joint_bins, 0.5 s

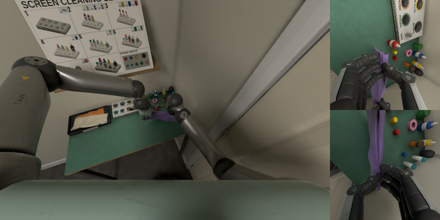R joints 17 5 -36 100 9 -93 27, 573 -49 144, 39 0 -92, 92 0 39, 0, tips 0 -15 144, 23 -2 145, 0 1 147, -23 -5 144. L joints 91 25 -119 102 -56 -27 -16, 569 112 142, 39 0 -92, 92 0 39, 0, tips 0 0 143, 23 -23 145, 0 -17 147, -23 -4 145. Torso joints 867. Base. Head 0 54. Camera 129 -2 783, 58 0 -81, 0 -100 0

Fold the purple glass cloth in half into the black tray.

128 128 127 128 128 128 129 0 128 128 128 128 128 128 128 128 128 128 128 128 128 129 128 129 129 128 127 0 128 128 128 128 128 128 128 128 128 128 128 128 128 117 195 148 128 128
